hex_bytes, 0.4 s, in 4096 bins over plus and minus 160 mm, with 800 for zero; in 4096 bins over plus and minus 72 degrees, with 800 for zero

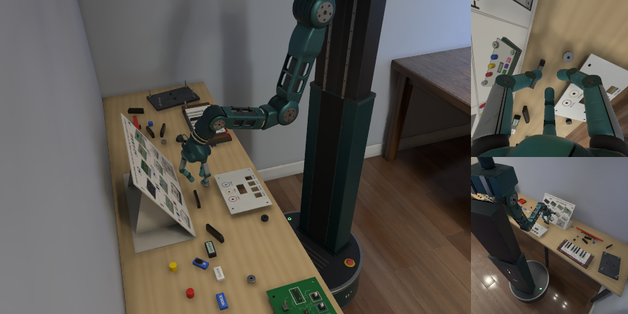R -156 875 1122, 0 100 1, 98 0 18, 31, tips 0 -23 153, 20 12 153, -21 12 153. Base. Camera 954, -2 58 82, 100 3 0

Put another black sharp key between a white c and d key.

6C67CD8D07F6802779CA7800800800800800800800800800800800800
